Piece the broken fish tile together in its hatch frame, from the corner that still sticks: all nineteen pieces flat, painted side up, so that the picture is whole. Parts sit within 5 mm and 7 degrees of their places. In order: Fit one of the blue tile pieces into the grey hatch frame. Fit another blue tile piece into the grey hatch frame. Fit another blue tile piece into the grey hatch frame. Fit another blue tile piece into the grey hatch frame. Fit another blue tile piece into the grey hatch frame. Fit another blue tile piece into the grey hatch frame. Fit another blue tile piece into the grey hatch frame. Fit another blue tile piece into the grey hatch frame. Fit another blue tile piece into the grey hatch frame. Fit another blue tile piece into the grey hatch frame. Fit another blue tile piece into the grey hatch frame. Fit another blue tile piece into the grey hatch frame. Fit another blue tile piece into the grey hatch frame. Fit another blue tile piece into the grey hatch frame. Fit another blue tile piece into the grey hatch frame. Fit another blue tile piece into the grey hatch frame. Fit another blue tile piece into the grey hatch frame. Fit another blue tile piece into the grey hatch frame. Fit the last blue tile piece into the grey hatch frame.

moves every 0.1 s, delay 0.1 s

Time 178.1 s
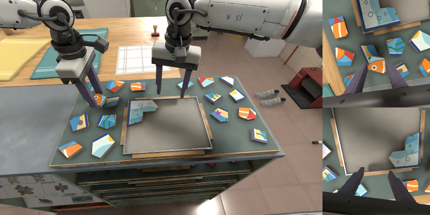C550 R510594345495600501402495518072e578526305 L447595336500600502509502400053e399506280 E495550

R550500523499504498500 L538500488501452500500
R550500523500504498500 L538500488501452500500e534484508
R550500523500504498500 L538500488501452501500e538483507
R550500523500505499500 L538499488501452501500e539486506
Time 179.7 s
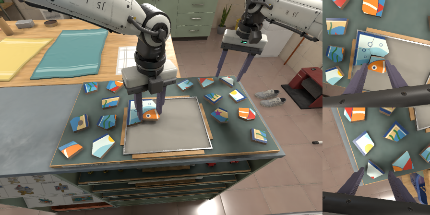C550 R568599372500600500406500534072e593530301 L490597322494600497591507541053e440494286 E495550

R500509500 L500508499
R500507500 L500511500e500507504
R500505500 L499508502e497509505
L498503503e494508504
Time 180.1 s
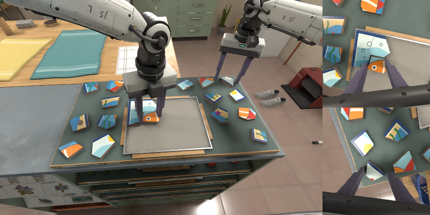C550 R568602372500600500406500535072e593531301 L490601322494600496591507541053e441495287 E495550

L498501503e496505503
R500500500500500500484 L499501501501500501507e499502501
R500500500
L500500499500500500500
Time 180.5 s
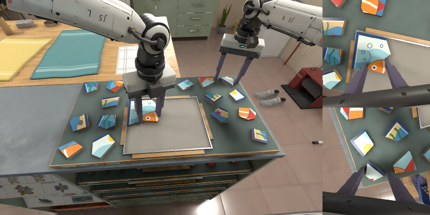C550 R568603372500600500406500535072e593532301 L490601323493600497591507541053e439498289 E495550

hold
L500500500
hold
R500498500 L500499500
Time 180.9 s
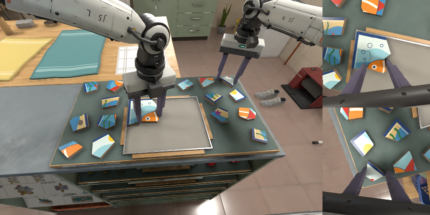C550 R568603372500600500406500535058e593532301 L490601322493600497591507541060e439498288 E495550

R500490500 L500494500
R498482499500502500500 L499488500500500500510
R489481494500511500500 L494485500500502499500
R477485489499522499500 L487486499500505499500
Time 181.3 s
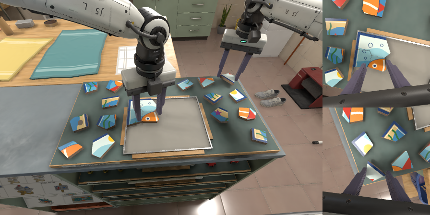C550 R567597371500600500408500538058e593530301 L489598322494600497591507541060e438496288 E495550

R464492483499534498500 L480492499501508499500
R454498479499542499500e492492503 L476498499501510499500
R451500477499546499500 L474500499500510498500
R451500477498547500500 L474500499500510498500
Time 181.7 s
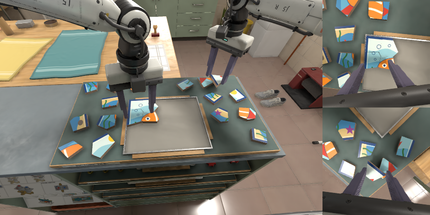C550 R550595363502600499440502580058e591526301 L480595322495600499596505529070e429494285 E495550

R451500477498547500500 L474500499500510499500
R451500477498547500500 L474500499500510499500
R451499477498548501500 L474500499500510499500
R451500477499548501500 L474501499500510499500e469510493
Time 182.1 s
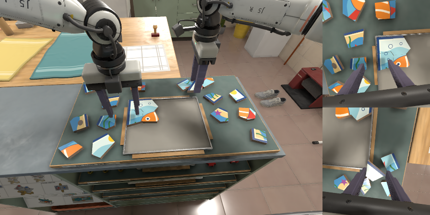C550 R529595353500600495507505600058e583525304 L469595322498600500599502514070e417494282 E495550

R451502477499547501500 L474504499500510499500
R452504477499545501500e479494504 L474508499500510498500
R460505481499538501500 L478509499500508499500e478513495
R471504486499529501500 L485508499500506500500e482516498
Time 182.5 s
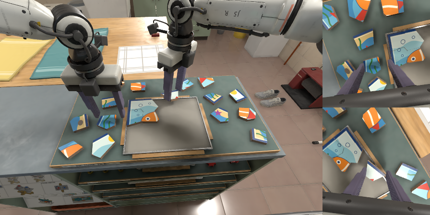C550 R508596343496600496568506573058e575523306 L458597321500600500600500499070e405498279 E495550

R485503493500516501500 L492505500e491511500
R496501498
hold
hold
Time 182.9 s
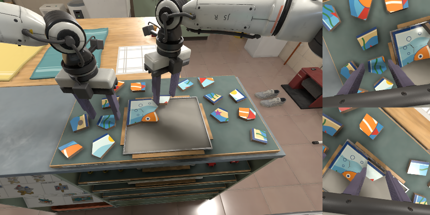C550 R502597341495600496582506557058e571522306 L455599321500600500600500495070e400503278 E495550

R500507500 L500505499
R500513500 L501509499
R498511501 L501509500
R495504501 L500506500
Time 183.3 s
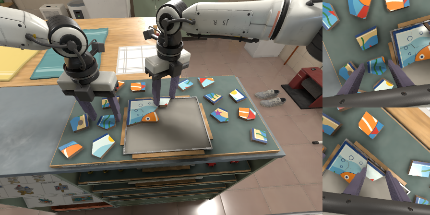C550 R502600341494600496582507558058e571524306 L455601321500600500600500495070e400503279 E495550

R496501501 L500504500
R499500501500501500500 L500502500
L500501500
hold
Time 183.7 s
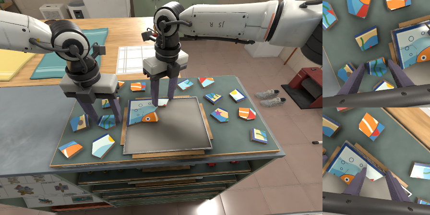C550 R501601341494600496582507557058e570525307 L455603321500600500600500495070e400504280 E495550

hold
R500500500500500500507 L500500500500500500485
hold
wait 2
R500499500 L500498500
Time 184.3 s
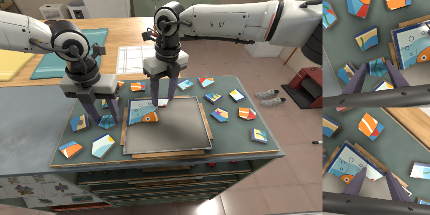C550 R501601341494600496582507557065e570525307 L455603321500600500600500495057e400504280 E495550

R500494500 L500490500
R502488499500500500509 L501482500
R513485497 L504481498500499500500
R526487495501501499500 L509485496500498500500
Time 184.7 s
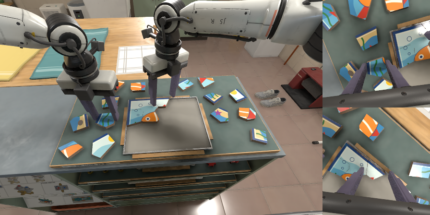C550 R501598341494600496582507557074e570523306 L455599321500600500600500495057e400503278 E495550

R540492493501502499500 L514492494499497500500
R550497491500503499500 L518497493499496500500
R554500490500503498500 L519500493500495500500
R554500490500502498500 L519500493500495500500
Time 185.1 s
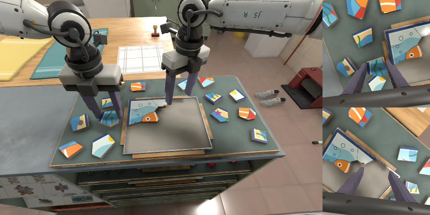C550 R518595338495600498584505555074e586521302 L460595319500600500600500499057e403500279 E495550

R553500489500502498500 L518500493500496500500
R554500489500503498500e541499474 L519500493500496500500
R554501490500503498500e538499472 L519500493500495500500
R554501490500503499500 L519500493500495500500
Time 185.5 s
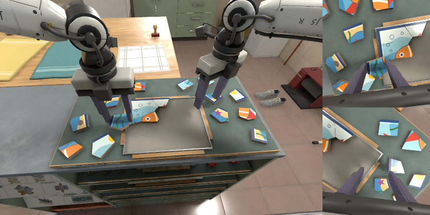C550 R541595333498600499586502551074e605521292 L469595315500600500600500506057e408498281 E495550

R554504490500503498500 L518502493500496500500
R552507490500502498500 L518504493500496500500
R543509491500502499500 L515506494500496499500
R532509494500502499500 L511505496
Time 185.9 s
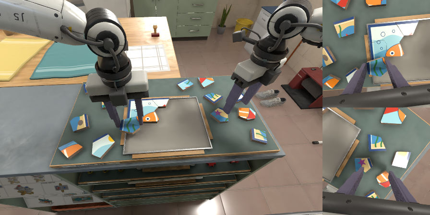C550 R565596329499600500588501548074e620524278 L477596312500600500599500513057e415497284 E495550

R517506497 L505503498500499500500
hold
R500500500 L500500500
hold
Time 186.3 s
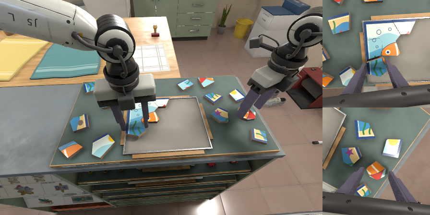C550 R573599327500600500589500547074e625526272 L480597311500600500599500516057e417497285 E495550

L500501500
R500504500 L500507500
R499508500 L500513500e504502503
R499509499 L499511502500499500500
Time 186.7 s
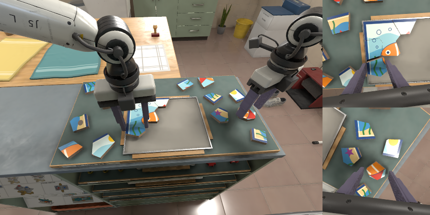C550 R573599327500600500589500547074e625526273 L480598311500600500599500516057e418498285 E495550

R500506499 L498505504
R500504500
R500502500500500500484 L499500502500500500507
L500500501
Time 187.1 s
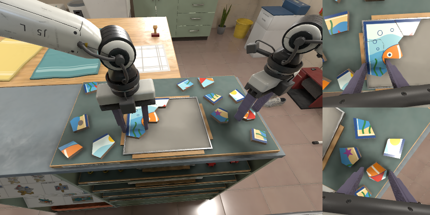C550 R573603327500600500589500546074e625527273 L479602312500600500599500517057e418499286 E495550

hold
hold
R500498501 L500499500
R500490500 L500494500
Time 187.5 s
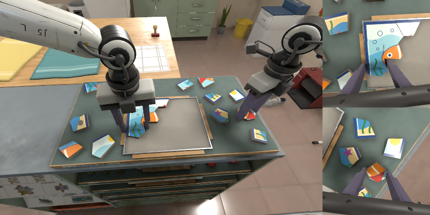C550 R573603327500600500589500546059e625527273 L479602312500600500599500517064e418499286 E495550

R498482500500499500500 L499488499500502500491
R488482500500490500500 L492484497500512500500
R474486500501479499500e488488514 L483485494500524500500
R461492500501468498500 L473491491500536500500
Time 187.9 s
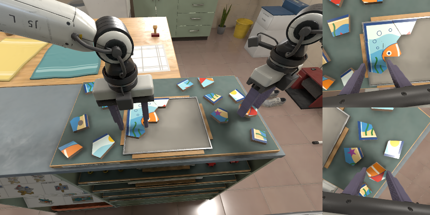C550 R571597327500600500585500552059e624525274 L478597312500600500600500509056e416498284 E495550

R452497499501460499500 L467497489500545500500
R448500499501456500500 L465500488499549500500
R447500499501456500500 L465501488499550501500e465509482
R447500499501456500500 L465500488500550501500
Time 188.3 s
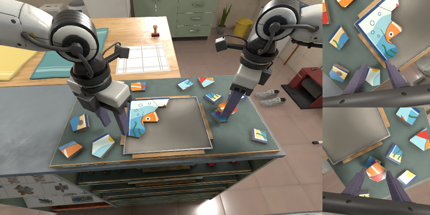C550 R552595327501600502544497590059e614521285 L465594308500600500585500448055e400501278 E495550

R448500500502456500500 L465500488500550501500
R448500500502456501500e465496522 L465500488499550501500
R447500499501456501500e463498521 L466501488499550501500
R448501500501456501500e463502519 L465504488499550500500
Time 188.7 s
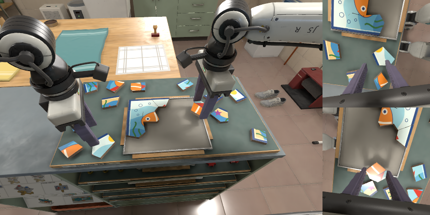C550 R528595327499600505478495597059e599520296 L449595302500600500526500404055e386506268 E495550

R450504500501457501500 L466508488499548500500
R458505499501464501500 L472510490500540501500
R468504499501474501500 L479508493500530501500e489509484
R484503500500486501500 L489505496500517501500
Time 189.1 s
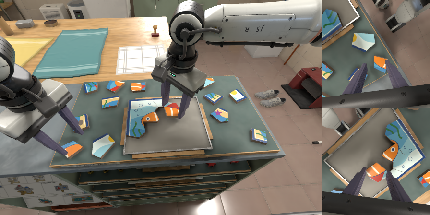C550 R507596326496600504425494566059e583522304 L435598297501600500458501409055e374514256 E495550

R495501501
hold
hold
R501507500 L500504500
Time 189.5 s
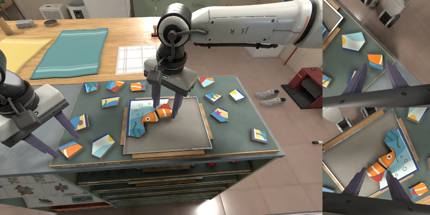C550 R503597327495600503418494556059e579523305 L432599296500600501445501416055e372515253 E495550

R500513500 L501508500
R498510501 L501509500
R496504503 L500507500
R496501502
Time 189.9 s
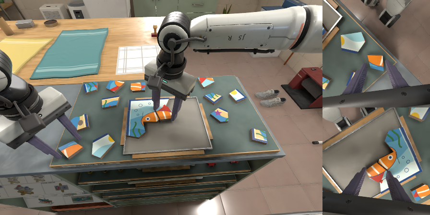C550 R502601327495600503418494557059e578525305 L432601296500600500445500416055e373516254 E495550

R498501501500500500507 L500502500500500500485
R500500500
hold
hold
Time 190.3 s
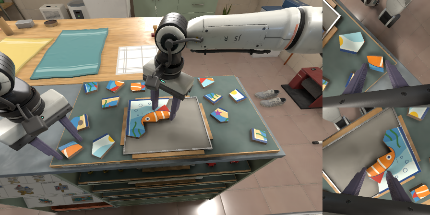C550 R502601327495600503418494557059e577525305 L432603296500600500445500416055e373516255 E495550

hold
hold
R500499500 L500498500
R500494500 L500490500
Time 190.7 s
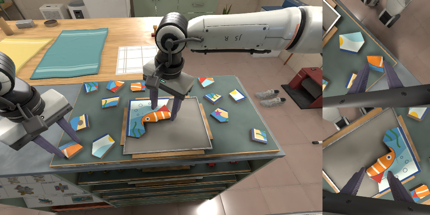C550 R502601327495600503418494557066e577525305 L432603296500600500445500416041e373516255 E495550

R502488501500502500497 L501482500500498500500
R513486505500511500500 L509482502500490500500
R526487509500522499500 L519485505501480499500
R540492514499534499500 L529492507502469499500e518484521
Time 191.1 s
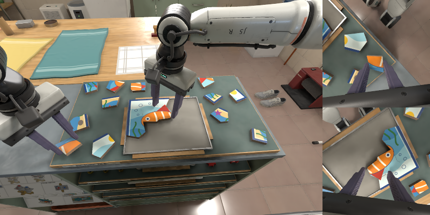C550 R504597328495600504422494562063e580523305 L434597297500600501451501413041e374514255 E495550

R549497518499543499500 L535497508502460499500e526481528
R554500519499546500500 L539500509502457500500e531482532
R554501519499547500500 L540500509502457500500e535484532
R554500519498547500500 L539500509502456499500e537485529
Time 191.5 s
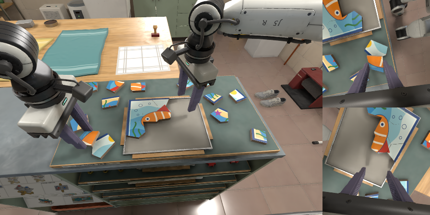C550 R524595335498600504471495596063e593521300 L448595300499600503504503400041e384506266 E495550

R552500519498545499500 L538500509502456499500e539484525
R543500516499537499500 L539500509502457500500e543487524
R532500511499528500500 L539500509502457501500e545489522
R517500506499515500500 L539500509502456501500e546491519
